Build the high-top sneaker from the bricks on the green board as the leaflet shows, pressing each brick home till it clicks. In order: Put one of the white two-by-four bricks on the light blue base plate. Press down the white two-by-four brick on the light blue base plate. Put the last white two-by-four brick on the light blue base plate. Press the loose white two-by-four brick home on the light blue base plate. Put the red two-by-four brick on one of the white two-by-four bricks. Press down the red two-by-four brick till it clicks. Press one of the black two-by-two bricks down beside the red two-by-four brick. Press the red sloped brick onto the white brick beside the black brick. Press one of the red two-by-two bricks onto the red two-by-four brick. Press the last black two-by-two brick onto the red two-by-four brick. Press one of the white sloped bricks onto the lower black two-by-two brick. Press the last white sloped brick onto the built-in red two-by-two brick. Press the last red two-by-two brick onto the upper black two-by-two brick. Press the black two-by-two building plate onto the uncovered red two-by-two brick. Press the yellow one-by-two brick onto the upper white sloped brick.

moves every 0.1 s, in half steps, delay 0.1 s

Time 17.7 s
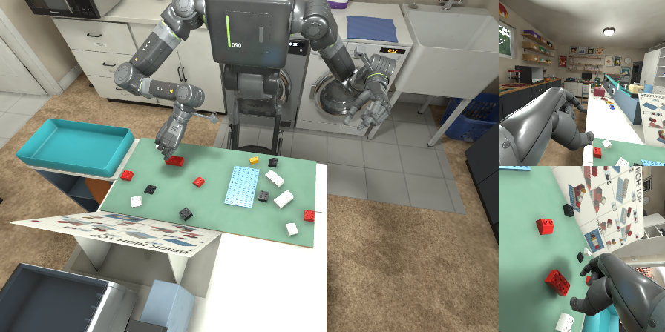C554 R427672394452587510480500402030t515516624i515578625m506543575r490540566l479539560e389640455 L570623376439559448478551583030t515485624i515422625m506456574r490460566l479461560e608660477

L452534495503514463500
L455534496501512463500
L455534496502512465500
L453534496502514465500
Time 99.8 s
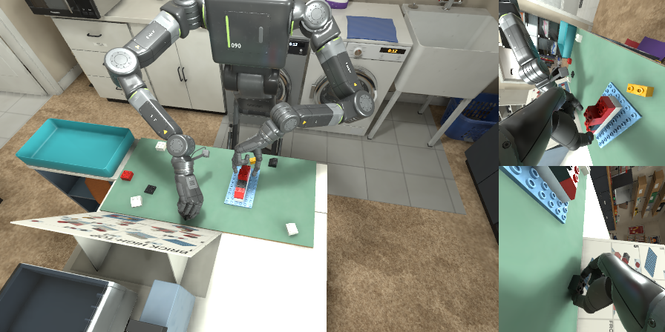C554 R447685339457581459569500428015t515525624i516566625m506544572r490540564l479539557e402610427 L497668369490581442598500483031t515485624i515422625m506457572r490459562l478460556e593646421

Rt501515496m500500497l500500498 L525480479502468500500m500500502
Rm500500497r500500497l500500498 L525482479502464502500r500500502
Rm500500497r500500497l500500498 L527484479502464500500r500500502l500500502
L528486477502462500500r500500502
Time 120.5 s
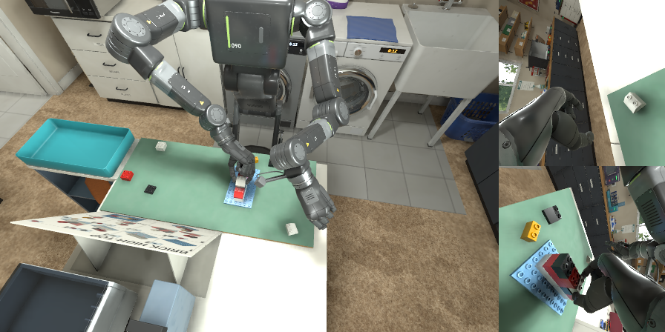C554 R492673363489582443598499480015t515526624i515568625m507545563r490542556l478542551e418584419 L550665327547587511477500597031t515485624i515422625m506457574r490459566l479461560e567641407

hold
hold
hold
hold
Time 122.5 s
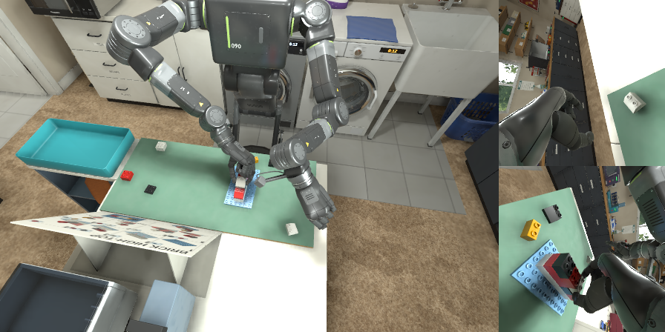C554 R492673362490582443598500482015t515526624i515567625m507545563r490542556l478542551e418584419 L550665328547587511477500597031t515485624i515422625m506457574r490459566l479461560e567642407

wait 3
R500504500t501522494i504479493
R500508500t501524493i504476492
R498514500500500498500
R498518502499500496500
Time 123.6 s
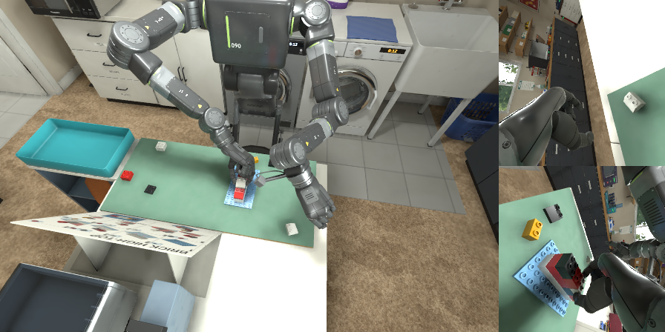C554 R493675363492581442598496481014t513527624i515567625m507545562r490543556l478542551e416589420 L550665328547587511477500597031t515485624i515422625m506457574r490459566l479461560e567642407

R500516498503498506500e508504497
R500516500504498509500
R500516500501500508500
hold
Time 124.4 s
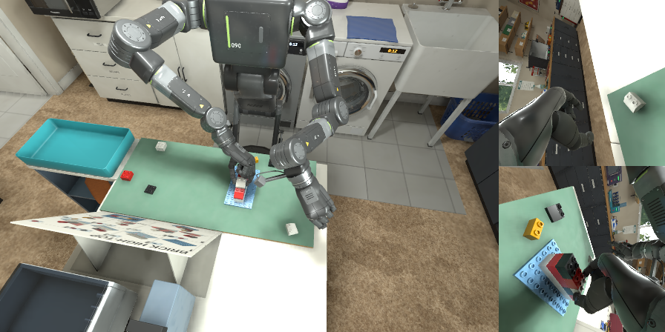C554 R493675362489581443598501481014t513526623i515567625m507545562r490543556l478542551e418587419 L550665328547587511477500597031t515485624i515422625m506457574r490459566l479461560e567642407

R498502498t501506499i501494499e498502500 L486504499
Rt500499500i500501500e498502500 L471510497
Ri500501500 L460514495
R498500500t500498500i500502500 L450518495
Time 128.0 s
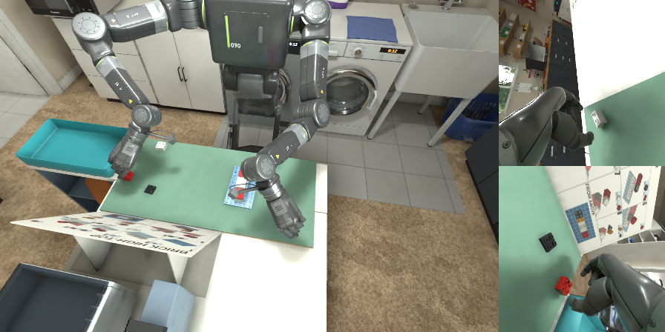C554 R388676376443581511482500402031t515515625i515578625m507543574r490541566l479539559e378595450 L531676325547587511477500597031t515485624i515422625m506457574r490459566l479461560e551641406

R496502503
hold
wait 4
R504496501 L504498501
R506496501
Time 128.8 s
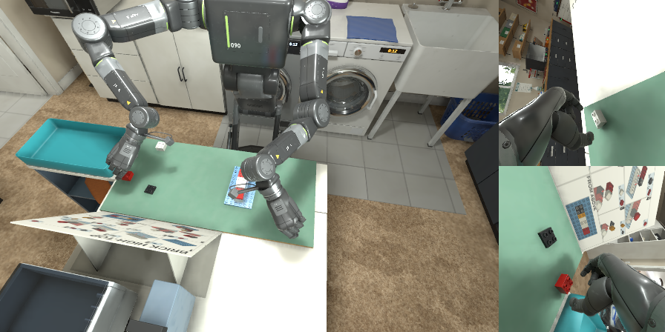C554 R387677377442581510483500402031t515515625i515578625m507543574r490541566l479539559e378595450 L531676325547587511477500597031t515485624i515422625m506457574r490459566l479461560e551641406

hold
hold
hold
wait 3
L504510501t500498500i500502500
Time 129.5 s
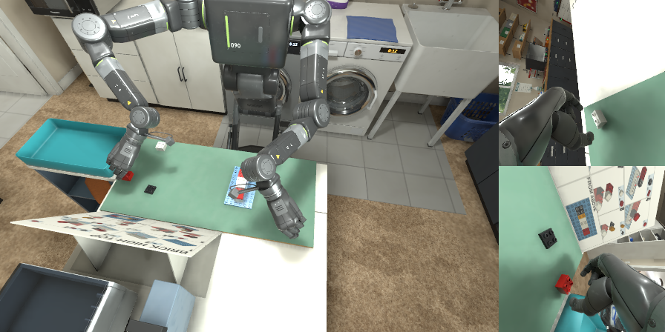C554 R388677377442581510483500402031t515515625i515578625m507543574r490541566l479539559e378595450 L532676325547587511477500597031t515485624i515422625m506457574r490459566l479461560e551641406

L506522501t501493499i501507499m500500499r500500499l500499499
L507530503t500498500i500502500m500499500r500501500l500499500
L505530503t501492499i501507499m500500499r500500499l500500499
L500524502t500501501i500498501m500500501r500500501l500500501
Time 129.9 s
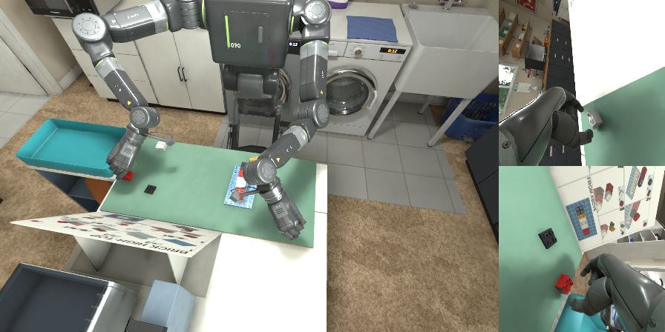C554 R388677377442581510483500402031t515515625i515578625m507543574r490541566l479539559e378595450 L532682325547587511477500597024t515481624i515426625m506456574r490460565l479461559e551643407

L500516502
L502508502
L502502502t500502500
hold
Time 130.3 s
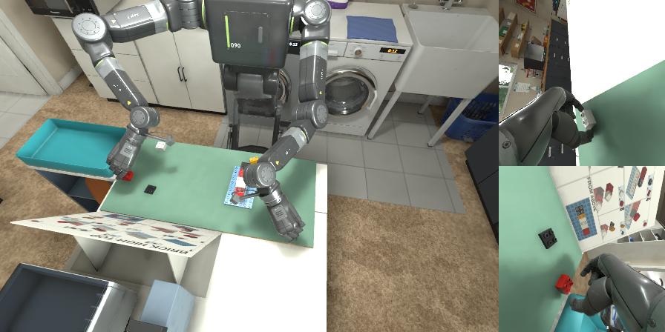C554 R388677377442581510483500402031t515515625i515578625m507543574r490541566l479539559e378595450 L532685325547587511477500597026t515482625i515424626m506457575r490460566l479461560e551643408

hold
Lt500494500i500506500
hold
Lt500494500i500506500
Lt500495500i500506500
Lt500495500i500506500
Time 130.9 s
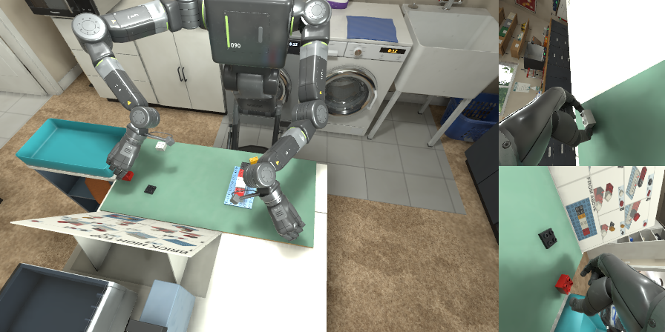C554 R388677377442581510483500402031t515515625i515578625m507543574r490541566l479539559e378595450 L532685325547587511477500597018t515476625i515430626m506457575r490460566l479461560e551643408

Lt500499500i500502500
Lt500494498i501507498m500500499r500500499l500500499
Lt501488497i502513496m500500497r500500497l500500497
Lt501483495i502517495l501500497
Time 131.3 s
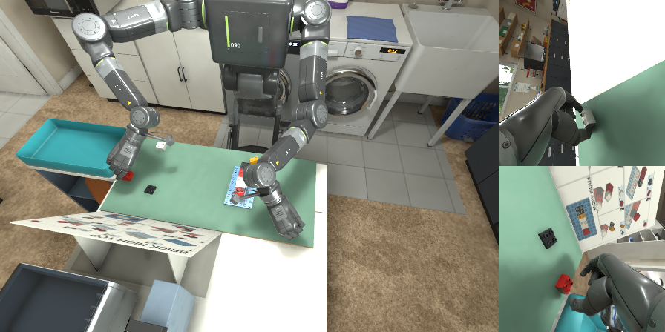C554 R388677377442581510483500402031t515515625i515578625m507543574r490541566l479539559e378595450 L532685325547587511477500597015t515475624i516433626m507457574r490460565l479461559e551643408

Li502515496m500500497r500500497
Lt501483496i502515496m500500497r500500497l501499497
Lm500500497
L500492502i502516495m500500497r500500497
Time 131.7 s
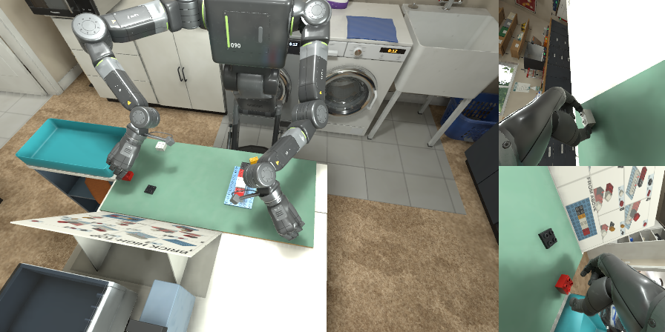C554 R388677377442581510483500402031t515515625i515578625m507543574r490541566l479539559e378595450 L532685325547587511477500597014t515474624i516433626m507456570r491460561l479460555e551643408

L499484504m500500497r500500497l500500498
L494470509498502500500
L491462516498508500500t502484496m500500497r499499497l500500498
L488464523500518500500
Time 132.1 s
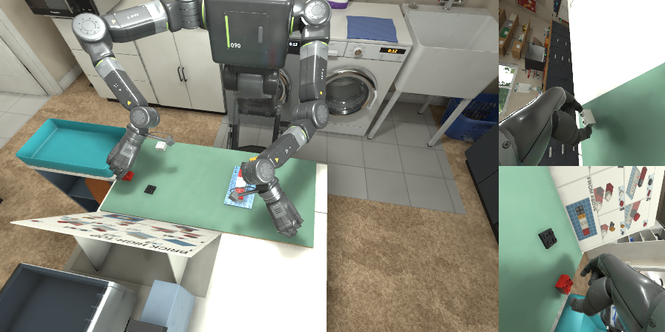C554 R388677377442581510483500402031t515515625i515578625m507543574r490541566l479539559e378595450 L530680327548587509480501598014t515474624i515433625m507456566r490460558l479460553e552644408

L486472525502524500500m500500497l500499498
L484476525500530502500
L484478525500534502500m500499498r500499499
L482482526500536500500
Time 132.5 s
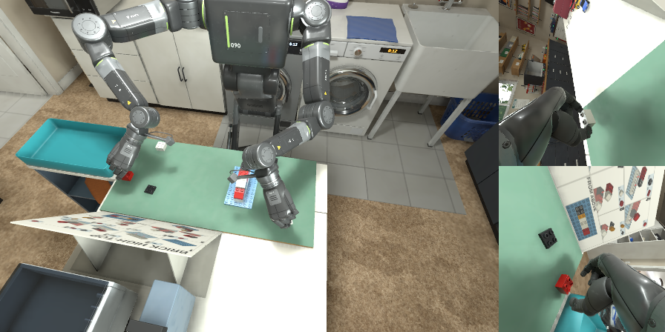C554 R388677377442581510483500402031t515515625i515578625m507543574r490541566l479539559e378595450 L527675331548588499501500600015t515474624i515433625m507456564r490459557l478459552e559647411

L481482528500538500500e538508509
L481482530500538500500r500498499
L481482530500538500500
L479486530500538500500
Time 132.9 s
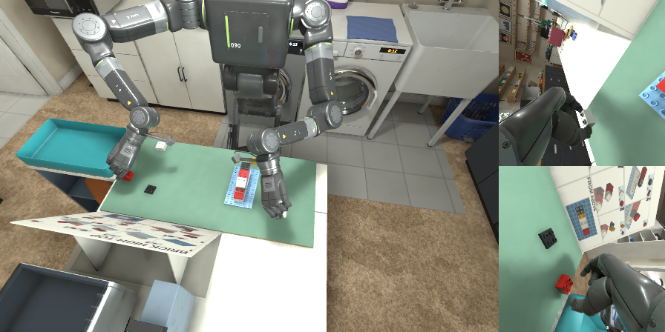C554 R388677377442581510483500402031t515515625i515578625m507543574r490541566l479539559e378595450 L522671337547587486528501596015t515474624i515433625m507455563r490457556l478459551e567649413

L481486530500538500500
L481486530502538500500
L481486530502538502500
L481488530500536502500
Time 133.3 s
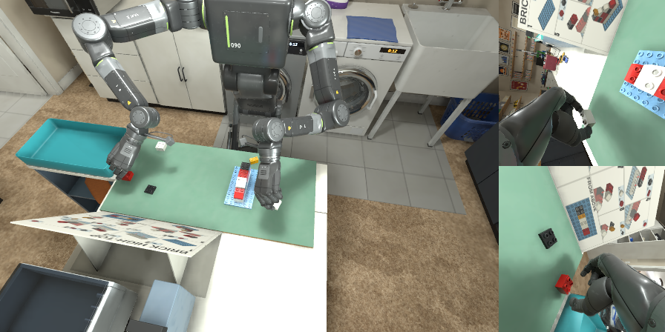C554 R388676377442581510483500402031t515515625i515578625m507543574r490541566l479539559e378595450 L517669342541587474554500584015t515474624i515433625m507455563r490457556l478459551e573650415

L481490530500538502500
L481490530500538500500
L481490530500536500500
L479490530500536500500
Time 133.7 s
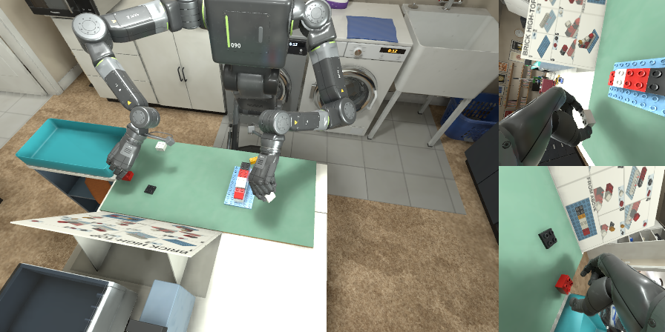C554 R388676377442581510483500402031t515515625i515578625m507543574r490541566l479539559e378595450 L513667348532587463575500566015t515474624i515433625m507455563r490457556l478459551e579650417

L481490528500538502500
L481492530500538502500
L481492530500538500500
L479492530500538500500
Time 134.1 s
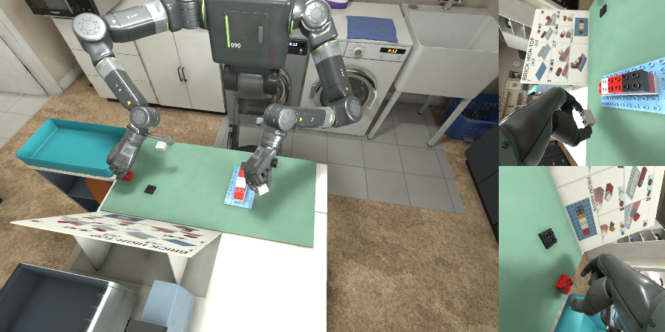C554 R388676377442581510483500402031t515515625i515578625m507543574r490541566l479539559e378595450 L508665354521587456590500543015t515474624i515433625m507455563r490457556l478459551e584649418

L481492528500538500500
L481494530502538502500
L481494530500538502500
L481494528500536500500
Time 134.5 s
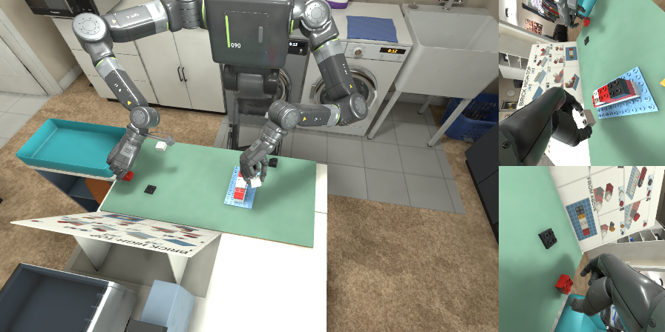C554 R388677377442581510483500402031t515515625i515578625m507543574r490541566l479539559e378595450 L503664359508587452599500517015t515474624i515433625m507455563r490457556l478459551e588646418

L481496528500536500500
L481498528500536500500
L482498526500534500500
L482498526502528500500
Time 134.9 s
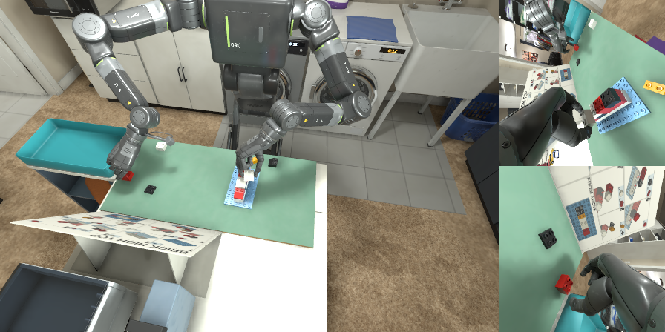C554 R388676377442581510483500402031t515515625i515578625m507543574r490541566l479539559e378595450 L498664365496587451600500491015t515474624i515433625m507455563r490457556l478459551e589644417

L482500526502520502500
L482504524500514502500
L485506519500508500500
L490504514500504500500
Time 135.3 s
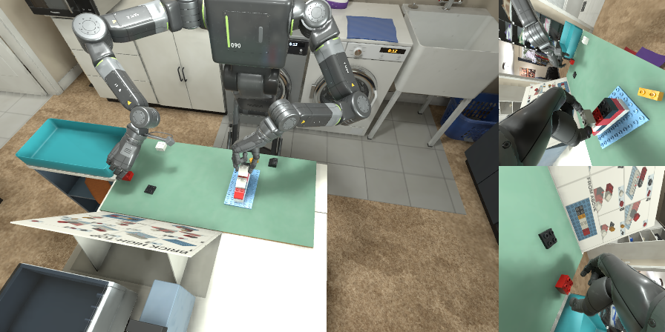C554 R388676377442581510483500402031t515515625i515578625m507543574r490541566l479539559e378595450 L494665369490587452598500480015t515474624i515433625m507455563r490457556l478459551e588645417

L497502507
hold
L502500502
hold
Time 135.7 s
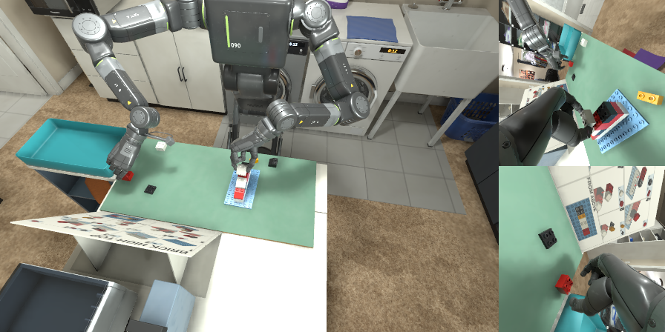C554 R388676377442581510483500402031t515515625i515578625m507543574r490541566l479539559e378595450 L493666370490587452598500479015t515474624i515433625m507455563r490457556l478459551e587645417

hold
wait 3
R501510504t500502500i500498500 L504500501
R499522504t500507499i501493500m500500499r500500499l500500499 L509504502500500498500
R501530504t500502500i500498500m499500500r500499500l500500501e502524498 L507508503
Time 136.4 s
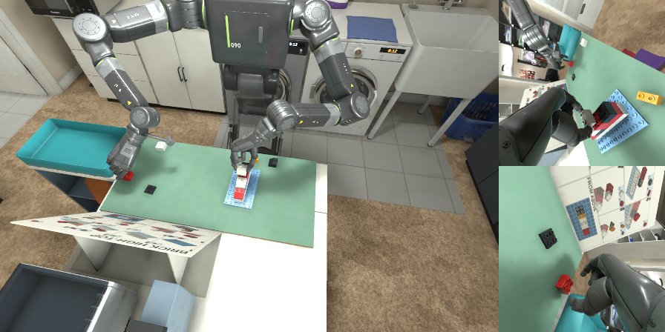C554 R387678377442581510483500402030t515516625i515577625m507543574r490541566l479539559e378597449 L493666370490587452598500479015t515474624i515433625m507455563r490457556l478459551e588645417

R501530504t500508499i501493499m500500499r500500499l500500499e500530500 L502508502
R500522502t500499500i500502500m500500501r500500501l500500501e500528500 L502506502e502500502
R500514502 L502502502
L502500502
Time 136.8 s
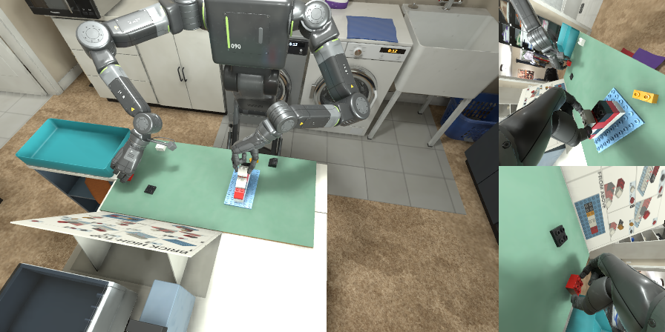C554 R387684377442581511483501402022t515521624i516573625m506543574r490540566l478539559e378602449 L494668370491587452598499479015t515474624i515433625m507455563r490457556l478459551e588645418

R502504502
hold
Rr500500499
hold
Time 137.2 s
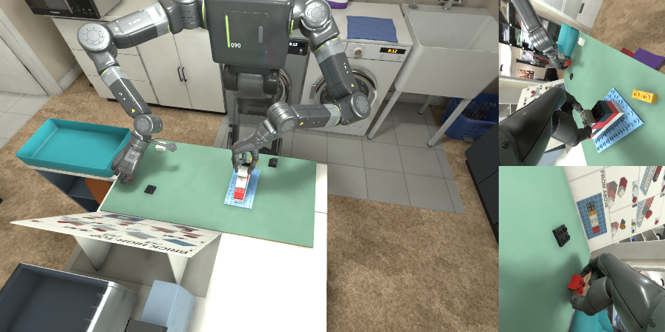C554 R387685377442581510483500402026t515518624i515576625m506543575r490540566l478539560e378602449 L494668370491587452598499479015t515474624i515433625m507455563r490457556l478459551e588646418

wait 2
L502504502t502476493i503522493
L500508502t502474491i503524491
L502512502500500502500t503473491i504525491
L502518502
L502520502501500504500
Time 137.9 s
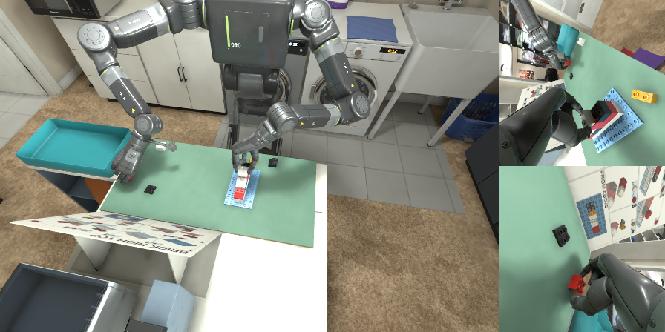C554 R387685377442581510483500402026t515518624i515576625m506543574r490540566l478539560e378602449 L494669370489587452598500479014t514474624i515434625m507455563r490457556l478459551e589646419

L502518502
L502516500502500502500
hold
L500516500501500494500
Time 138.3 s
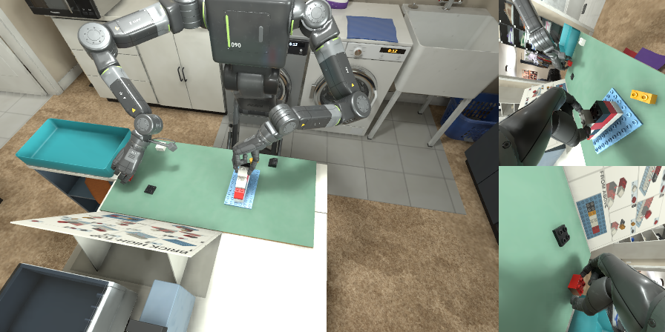C554 R387685377442581510483500402026t515518624i515576625m506543575r490540566l478539560e378602449 L494670370488587452598503480014t513474624i515434625m507455563r490457556l478459551e589647419

L500516500500500490500
L500514500501502492500
hold
hold
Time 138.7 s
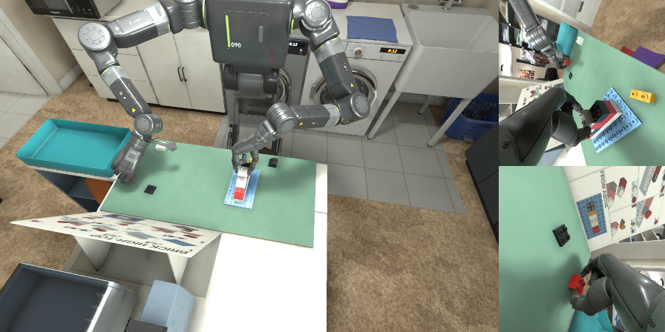C554 R387685377442581510483500402026t515518624i515576625m506543575r490540566l478539560e378602449 L494670370491587451598498479014t514474624i515434625m507455563r490457556l478459551e588646418

L502516500502500498500
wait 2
Rt500505500i500496500 L502506500t502486497i502513497
L500500502t500499500i500501500
Ri500496500 L500500500t500501500i500499500
